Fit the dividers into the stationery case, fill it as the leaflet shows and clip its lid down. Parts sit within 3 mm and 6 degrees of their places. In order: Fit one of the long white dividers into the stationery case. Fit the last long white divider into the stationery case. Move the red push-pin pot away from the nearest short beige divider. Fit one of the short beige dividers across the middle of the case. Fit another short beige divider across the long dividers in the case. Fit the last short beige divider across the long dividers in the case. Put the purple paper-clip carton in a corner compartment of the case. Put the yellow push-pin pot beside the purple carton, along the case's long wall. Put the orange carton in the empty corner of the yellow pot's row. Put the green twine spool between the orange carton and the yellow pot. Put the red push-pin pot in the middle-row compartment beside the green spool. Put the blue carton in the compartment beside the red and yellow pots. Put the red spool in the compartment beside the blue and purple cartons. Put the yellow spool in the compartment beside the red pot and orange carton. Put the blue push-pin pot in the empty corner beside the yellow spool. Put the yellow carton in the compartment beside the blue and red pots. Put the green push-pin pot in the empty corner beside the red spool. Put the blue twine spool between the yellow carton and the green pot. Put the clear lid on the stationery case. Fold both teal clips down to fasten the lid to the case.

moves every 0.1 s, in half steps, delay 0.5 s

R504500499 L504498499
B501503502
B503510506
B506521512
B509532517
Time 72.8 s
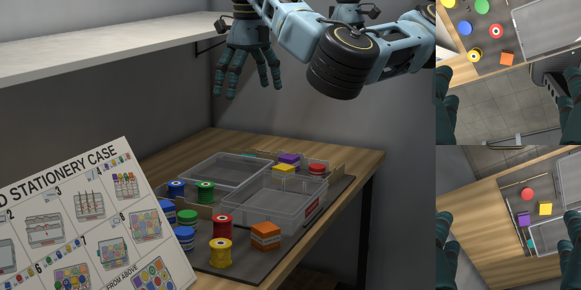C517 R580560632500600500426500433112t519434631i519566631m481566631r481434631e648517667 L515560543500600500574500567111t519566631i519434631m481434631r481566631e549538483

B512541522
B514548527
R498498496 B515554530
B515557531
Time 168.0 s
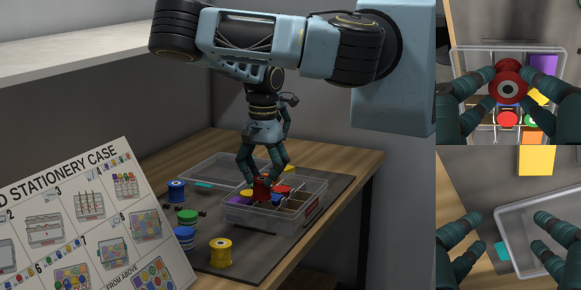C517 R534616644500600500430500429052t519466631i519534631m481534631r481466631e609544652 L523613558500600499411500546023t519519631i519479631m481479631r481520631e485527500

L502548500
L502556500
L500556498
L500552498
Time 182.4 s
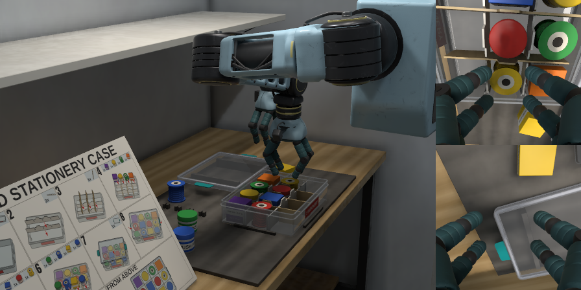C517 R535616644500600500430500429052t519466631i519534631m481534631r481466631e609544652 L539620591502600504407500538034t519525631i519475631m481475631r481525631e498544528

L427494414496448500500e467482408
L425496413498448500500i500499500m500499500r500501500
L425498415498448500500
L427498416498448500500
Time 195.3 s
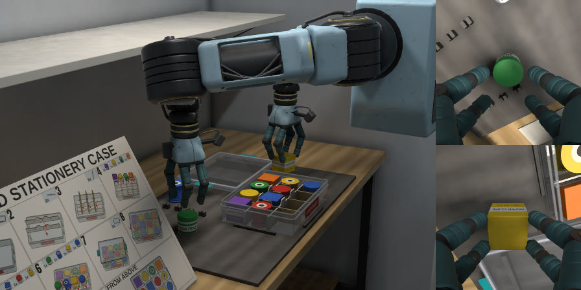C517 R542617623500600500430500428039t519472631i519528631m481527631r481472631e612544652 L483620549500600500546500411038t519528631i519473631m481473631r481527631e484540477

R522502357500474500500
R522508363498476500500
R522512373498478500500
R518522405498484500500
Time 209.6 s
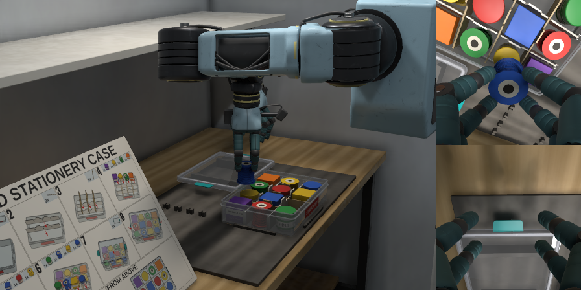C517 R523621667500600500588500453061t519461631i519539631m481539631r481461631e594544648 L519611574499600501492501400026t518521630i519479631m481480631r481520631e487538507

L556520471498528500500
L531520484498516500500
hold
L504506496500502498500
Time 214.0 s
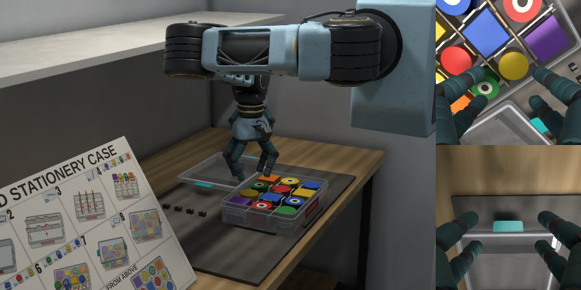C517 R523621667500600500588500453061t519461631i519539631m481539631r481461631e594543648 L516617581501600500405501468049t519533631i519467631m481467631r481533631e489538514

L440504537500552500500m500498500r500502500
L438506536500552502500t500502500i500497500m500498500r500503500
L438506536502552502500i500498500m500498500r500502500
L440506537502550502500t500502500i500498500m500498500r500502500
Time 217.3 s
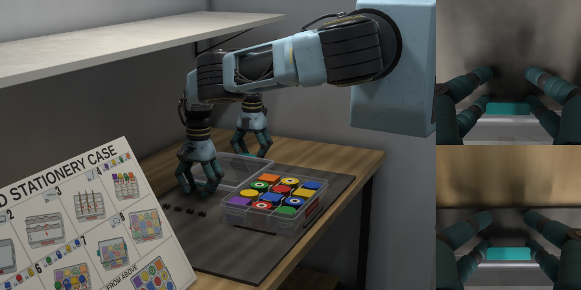C517 R523637666500600500588500453027t519478630i519521630m481526631r481474631e591551645 L487637600500600500412500547028t519523630i519479630m481474631r481526631e502553530

R500474496 L502476498i500494502
R500458496 L502458498
R502444496 L502444496
R505432490 L505432490m500502500r500498500
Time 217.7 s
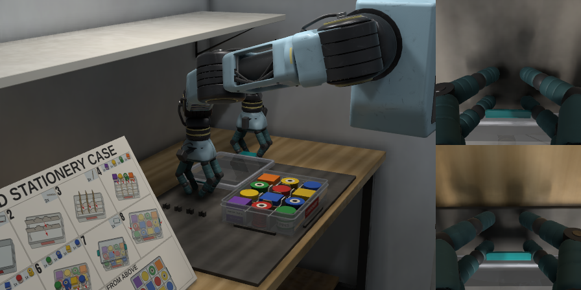C517 R523637666500600500588500453023t519479630i519519629m481525631r481476631e591551645 L487637600500600500412500547021t519520630i519483629m481477631r481523631e502553530

R509428483e519462515 L509430483
R520442459 L520442459
R532462434 L532460434m500503500e454462439
R543480412 L543478412m500503499r500497499e451468421
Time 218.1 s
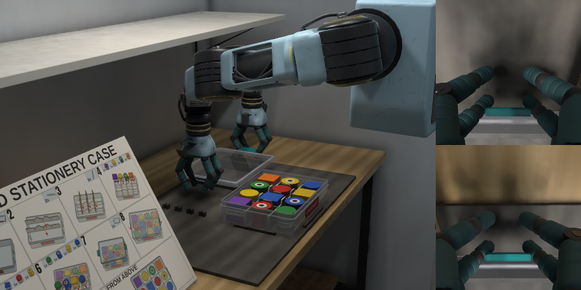C517 R523632666499600500588500453023t519479630i519519629m481524630r481476630e593549646 L487632600500600500412500547030t519523631i519477631m481475631r481525632e500550529

R548490401 L550490401e457472421
R552494395 L552496395m500503499
R552498393 L554498393r500497499
R552500393 L555500391m500503499
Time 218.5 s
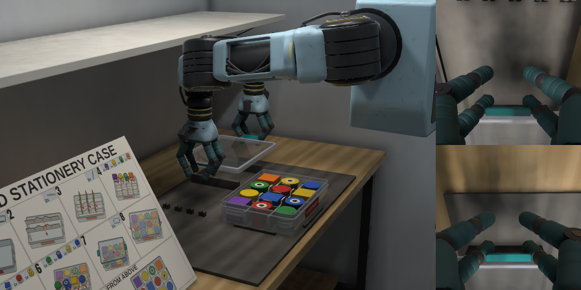C517 R525622662499600500588501453023t519479630i519519629m481524630r481476630e598543649 L490623596499600500412499547030t519523631i519477631m481476632r481525632e494544522

R552500393 L555500391r500497499
R552500393 L555498391
R552498393 L555498391m500503499r500496499e488488427
R552498393 L554498393
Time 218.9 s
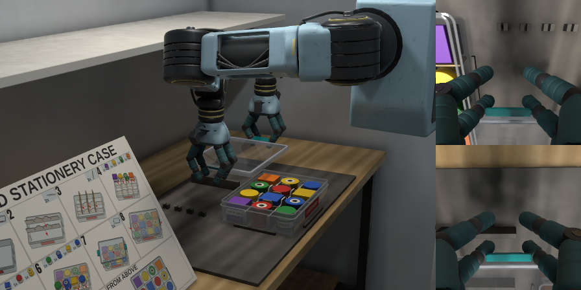C517 R533621647499600500588501453023t519479630i519519629m481524630r481476630e606541651 L497621580499600501412499547030t519523631i519477631m481476631r481524631e487540509

R552500395 L554500395
R548502403500498498500 L550502403
R541506414e488504499 L545508415m500503500
R530516438 L532516438
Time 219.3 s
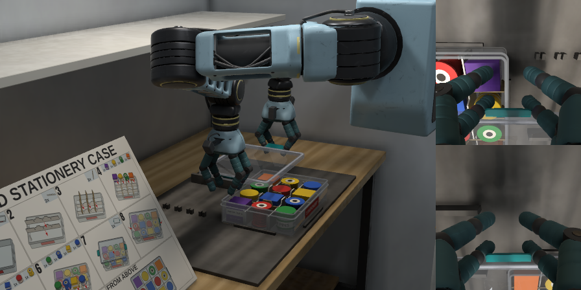C517 R541621630499600500588501453023t519479630i519519629m481524630r481476630e611542652 L505621564499600501412499547030t519523631i519477631m481477631r481524631e484538495

R518522461498500500500 L522524461
R511520481 L511520481
L507514490m500504499r500496500
hold
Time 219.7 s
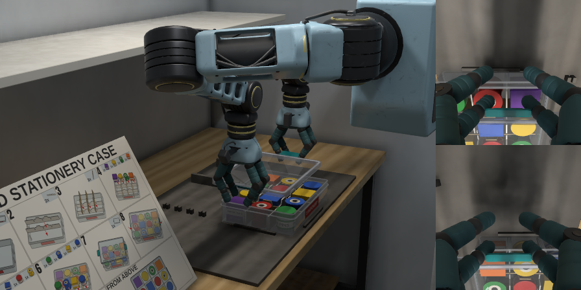C517 R549622615499600501588501453023t519479630i519519629m481524630r481476630e611543652 L513622548499600501412499547030t519523631i519477631m481477631r481523631e483537484

hold
Lm500504499
hold
R500502500 L502500500
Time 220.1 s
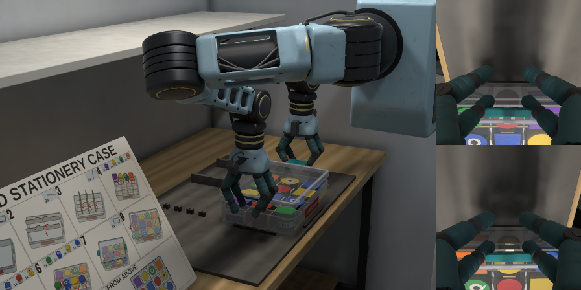C517 R551625610500600500588500453023t519479630i519519629m481524630r481477630e610544652 L516625544500600500412500547030t519523631i519477631m481476631r481523631e484539481

R500508500 L504506500500498500500
R502518500500498502500 L504514500r500496499
R502522500 L504520500
R502522500 L504522500m500504499
R502520498 L502520498500500502500
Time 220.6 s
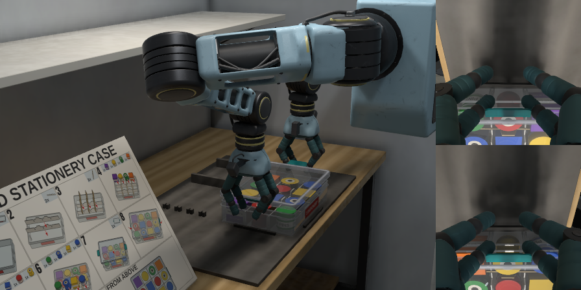C517 R551625610500600500588500453023t519479630i519519629m481523630r481477630e610544652 L516625543500600500412500547030t519523631i519477631m481477631r481523632e484539481

R500516498 L502518498
R500512498t500498501i500505502m500500501r500500501 Lr500497499
Rr500499501 L502506500
hold
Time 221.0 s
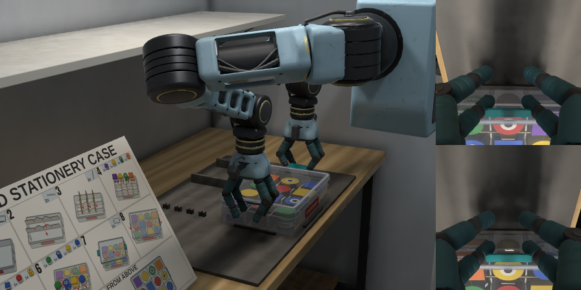C517 R551628610499600500589501454023t519479630i519519629m481523630r481477630e610545651 L516628543500600500411500546030t519523631i519477631m481477631r481523631e484541482

Ri500502501m500499501
hold
Rr500502500 Lm500503500
Rm500498500
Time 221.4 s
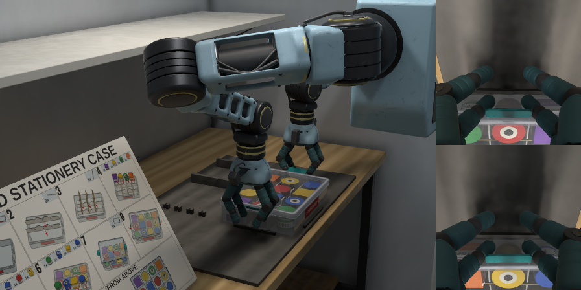C517 R551630610499600500589501454027t519478631i519521630m481524631r481476631e609546651 L516630543499600500411499546030t519523631i519477631m481477631r481523631e484542483

hold
Rr500502500 Lr500496499
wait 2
R509502515500502498500 L495502486
R514502527i500498499m500497499r500503499 L486502473502500498500t500499499i500501499r500497499
R518492533496502502500t500503499i500493498m500492498r500507498 L484492469506500496500t500495499i500507498m500507498r500493498
R514478527490500505500t500505499i500491498m500491498r500508498 L486480471512502493500t500494499i500508498m500508498r500492498
R509464517481500509500t500506499i500491498m500491498r500509498 L491464479519500489500t500494499i500509498m500508498r500492498
R506456508477500513500t500503501i500498501m500499501r500502501 L497458490523500487500r500496499
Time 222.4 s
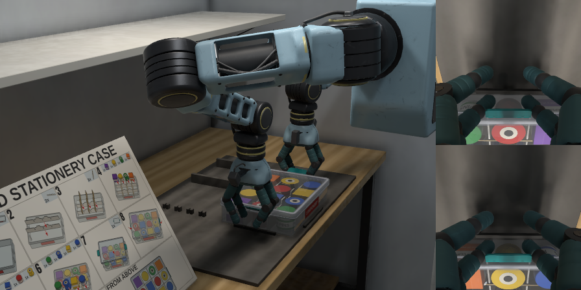C517 R551630610499600500589501454030t519477631i519524631m481523632r481476631e610546651 L516630543499600500411499546030t519523631i519477631m481478631r481523631e484542483

R496462494473500514500t500498501i500502501m500501501r500498501 L504462504527500486500t500499501i500500502m500499502r500501502
R491474479473500514500t500502500i500497500m500496500r500503500 L509472519527500486500t500500501i500500501m500500501r500501501e513492457
R489492475477500513500t500502501i500500501m500501501r500500501 L513492523523500487500t500500501i500498502m500497502r500502502e507500480
R491510479483500509500t500503499i500497499m500497499r500503499 L511510519517500491500t500498499i500503499m500504499r500497499
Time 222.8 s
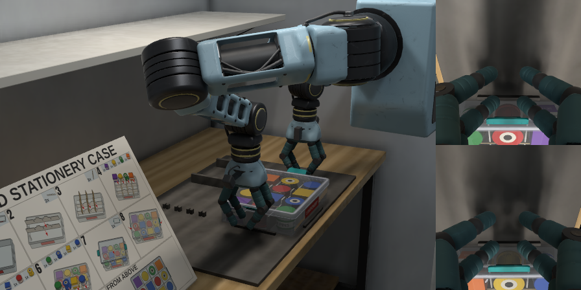C517 R553628615497600495588500453018t519481630i519516630m481515630r481484630e617545652 L514628539503600505412500547018t519518630i519484629m481485630r481516629e485540473

R497522490t500499501i500502501m500502501r500499501 L506522508t500501500i500499501m500499500r500502501
R502528500t499500500i500501501m500502501 L502528498t500500501r500501501
R504530502t500500501m500503501r500498501 L500530496r500501501
R502530498t500501500 L502532498
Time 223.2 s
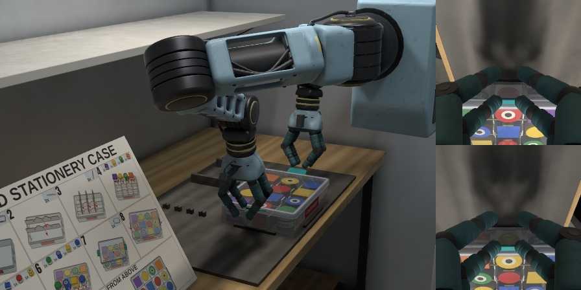C517 R552624613490598481588500453015t519483631i519515630m481513630r481485630e623543652 L515623541510598519412500547015t519516631i519485630m481485631r481516630e487539464

R498528492 L506528504
R495522488 L508522508t500500499
R495514488 L507514510
R495508486 L507508512
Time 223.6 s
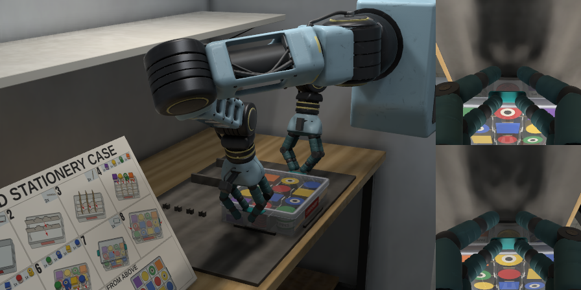C517 R552627612488597477588500453016t518483631i519516631m481515631r481485631e623545652 L515627542512597523411500546016t519516631i519484631m481485630r481516631e487541464

R495504484 L509504515m500499501
R493502484 L511502517
R493502484
Lr500501501
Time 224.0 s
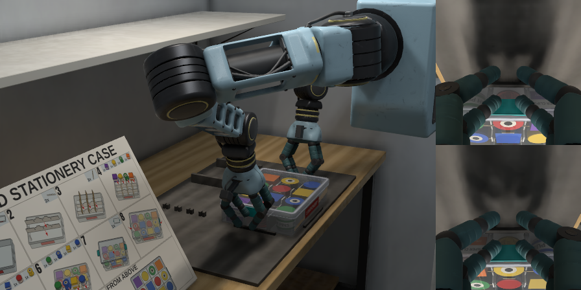C517 R551631611488597477588500453016t519484631i519516631m481516631r481484631e621547652 L516631543512597523411500546016t519516631i519484631m481485630r481515631e487543466

hold
Lm500498501
Lr500502501
hold
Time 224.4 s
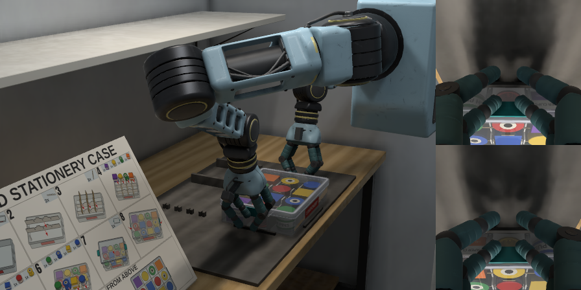C517 R550632610488597478588500453016t519484631i519516631m481516631r481484631e620547652 L516632544512597522411500546016t519516631i519484631m481485630r481515631e486543468

R498500492t500498500i500502500m500502500r500497500 L506500508t500502501i500498500m500495502r500504501
R506496506m500503500 L498496494
R515490523t500496500i500504500m500506501r500494501 L489490475t500504501i500496500m500491502r500508501
R522478537m500506501r500493501 L482478463498500502500t500503500m500491502r500509501
R526464542504500498500t500495500i500505500m500507500r500493500 L481464457496500504500t500504500i500495500m500493500r500507500
R522448533508500494500m500503500r500497500e524470501 L484450463492500506500t500504499m500497499r500503499
R515438523510500493500t500495500i500506500m500504500r500496500 L488440473490500505500t500505500i500495500m500498499r500502500
R511432517512500493500 L491432479488500505500i500496500m500498499r500502500
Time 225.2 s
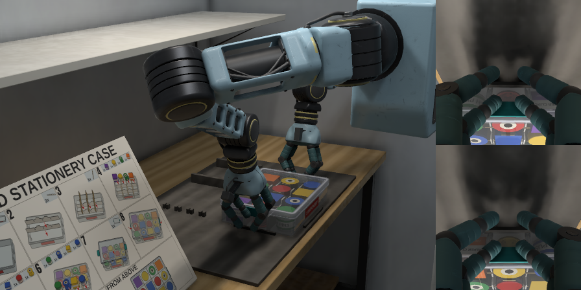C517 R551632610488597477589500454019t519482631i519517631m481517631r481483631e621547652 L516632544512597523412500547019t519518631i519483631m481484631r481516631e487543466

R509428515512500493500t500495500i500506500m500505500r500495500 L493428484486500505500t500505500i500494500m500496500r500504500
R509426515512500493500e506484498 L495426484486500507500e500464496
R509428515512500493500t500495500i500505500m500505500r500495500e506474502 L495428486486500507500t500505500i500495500m500496500r500505500
R509432513512500493500e500480500 L495432486488500507500m500497500
